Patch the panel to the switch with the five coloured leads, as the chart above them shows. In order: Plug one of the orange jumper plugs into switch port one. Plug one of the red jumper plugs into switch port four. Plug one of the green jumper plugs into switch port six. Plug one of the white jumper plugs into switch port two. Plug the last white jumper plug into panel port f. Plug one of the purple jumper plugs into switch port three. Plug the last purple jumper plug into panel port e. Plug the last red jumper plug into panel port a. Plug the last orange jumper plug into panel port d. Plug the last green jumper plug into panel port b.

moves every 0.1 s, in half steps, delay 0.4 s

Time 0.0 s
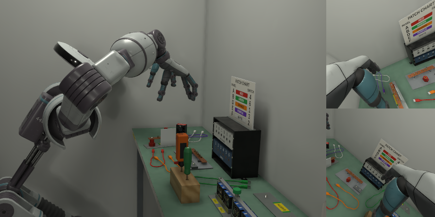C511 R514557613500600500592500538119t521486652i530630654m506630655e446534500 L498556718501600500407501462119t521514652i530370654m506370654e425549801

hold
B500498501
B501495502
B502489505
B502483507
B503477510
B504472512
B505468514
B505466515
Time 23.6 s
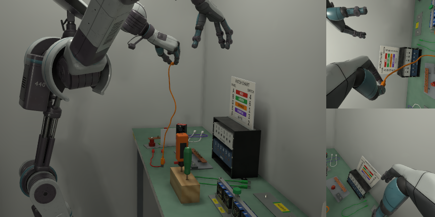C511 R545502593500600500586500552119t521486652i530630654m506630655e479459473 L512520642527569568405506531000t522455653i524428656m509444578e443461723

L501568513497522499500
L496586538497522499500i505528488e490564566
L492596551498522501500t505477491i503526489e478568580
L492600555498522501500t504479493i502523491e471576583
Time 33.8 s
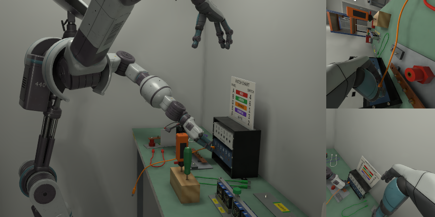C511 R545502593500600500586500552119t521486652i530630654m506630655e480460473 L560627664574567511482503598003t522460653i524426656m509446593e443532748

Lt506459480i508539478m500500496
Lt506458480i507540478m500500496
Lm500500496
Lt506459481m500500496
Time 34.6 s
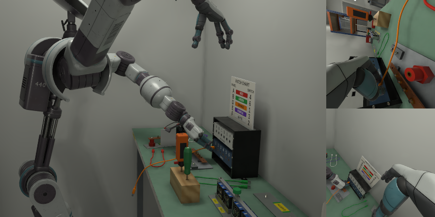C511 R545502593500600500586500552119t521486652i530630654m506630655e480460473 L560627664574567511482504598000t521457653i524430655m509446586e443533748

L530500511
L530500511m500499498
L525502509
hold
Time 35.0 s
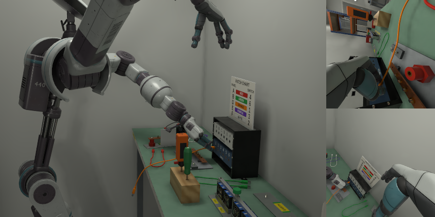C511 R545502593500600500585500552119t521486652i530630654m506630655e480460473 L560627664573567511482504598000t522457653i525430655m509446582e444532747

L515502509
L506502504
L500502500
L497502499
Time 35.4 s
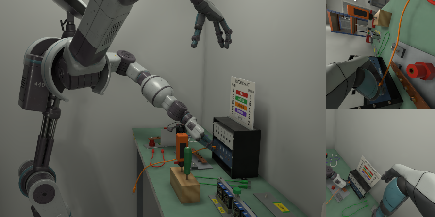C511 R544502593500600500586500552119t521486652i530630654m506630655e480460473 L562627664573567511482504598000t522457653i525430655m509445579e445532746

L497500499
L499500498
hold
L502500499
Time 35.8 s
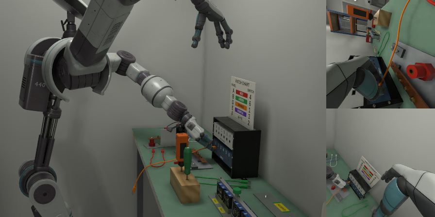C511 R545502593500600500586500552119t521486652i530630654m506630655e480460473 L561627664573567511482503598000t522457653i525430655m509445579e444532747

hold
L502500499
hold
hold
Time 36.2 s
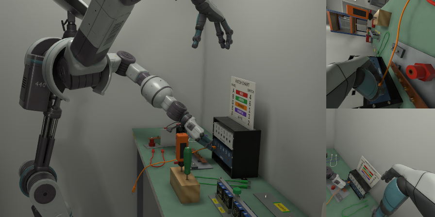C511 R545502593500600500586500552119t521486652i530630654m506630655e480460473 L561627664574567511482504598000t521457653i524430655m509445579e444532747

Lt504472490i505528488
Lt501493498i501507498
Lt500501500i500499500
hold
Li500499500
Lt500500499
Lt500503499i499497499
Lt500504500i499494499m500499504
Li499493499m500501505
Lt500500501i499496500m500501510
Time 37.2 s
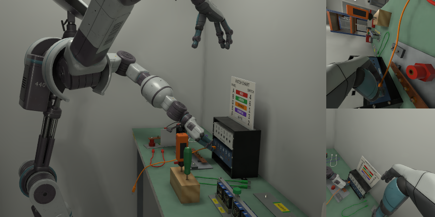C511 R545502593500600500586500552119t521486652i530630654m506630655e480460473 L561627664574567511482503598003t521460653i524428655m509445579e444532747

L498496501i500499500
L493488499m500499505
L488476498500498500500m500500503
L478464500500494500500m500500503
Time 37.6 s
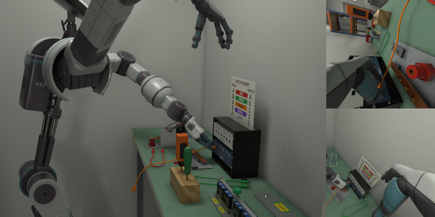C511 R545502593500600500586500552119t521486652i530630654m506630655e480460473 L562627664574567511482503598009t521463653i524423654m509445582e444532747

L468460502500488500500
L460466508500480500500m500500502
L456480513501474502500
L453494521501468502500
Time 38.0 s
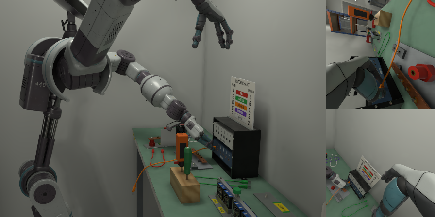C511 R545502593500600500586500552119t521486652i530630654m506630655e480460473 L560624664574567512481503598008t521462654i524422654m509445589e443530747

L450502525501464502500
L448506527500462500500e464538519
L448506527502462499500
L450506525502462499500
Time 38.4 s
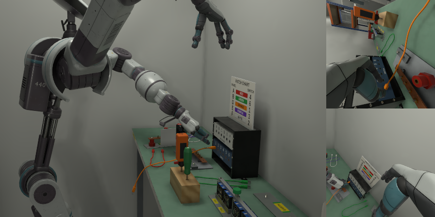C511 R545502593500600500585500552119t521486652i530630654m506630655e480460473 L553618666571567521469503595008t521462654i524422654m509446592e437528751

L450508525501462502500
L450508526501462502500
L450508526503462501500
L450510526503460501500e497528499
